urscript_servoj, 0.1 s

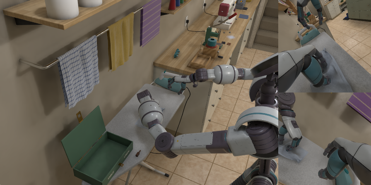R joints 25 70 -26 119 30 -49 49, 647 -394 1019, 31 1 -95, 95 3 31, 60, tips 21 18 153, 30 98 155, 5 98 154. L joints 68 7 -63 66 76 -68 -46, 718 -180 901, 0 3 -100, 2 100 3, 31, tips 21 -20 153, 30 -79 155, 6 -63 155. Torso joints 553. Base. Camera 92 1224 2210, 38 -71 -59, -88 -48 2
servoj([0.4376, 1.2156, -0.4464, 2.0839, 0.5217, -0.8484, 0.8524]) # right
rq_move(127) # right
set_thumb([0.021, 0.018, 0.153]) # right
set_index([0.030, 0.098, 0.155]) # right
set_middle([0.005, 0.098, 0.154]) # right
servoj([1.1789, 0.1306, -1.0966, 1.1441, 1.3249, -1.1905, -0.8092]) # left
rq_move(188) # left
set_thumb([0.021, -0.020, 0.153]) # left
set_index([0.030, -0.079, 0.155]) # left
set_middle([0.006, -0.063, 0.155]) # left
set_torso([0.553])
set_base([0.000, 0.000, 0.0000])

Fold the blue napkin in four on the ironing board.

servoj([0.4396, 1.2156, -0.4460, 2.0846, 0.5222, -0.8496, 0.8519]) # right
set_middle([0.006, 0.098, 0.154]) # right
servoj([1.1672, 0.1389, -1.0837, 1.1453, 1.3413, -1.1808, -0.8398]) # left
rq_move(251) # left
set_thumb([0.023, -0.044, 0.149]) # left
set_index([0.030, -0.063, 0.151]) # left
set_middle([0.006, -0.058, 0.152]) # left
set_base([0.000, 0.000, 0.0002])
